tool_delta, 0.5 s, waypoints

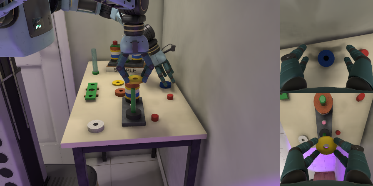R -15 260 650, 1 100 0, 100 -2 6, 37, tips 19 -27 131, 19 26 131, -19 27 131, -19 -26 131. L 131 377 935, 50 87 -4, -8 0 -100, 99, tips 18 58 131, 19 -58 131, -19 -58 131, -19 58 131. Base. Camera 424, 0 44 90, 100 0 0

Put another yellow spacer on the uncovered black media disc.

R495491553502500500485t500505499i500492498m500492498r500507499 L500500501500500500501t500501500i500499500m500499500r500500500 B500500500
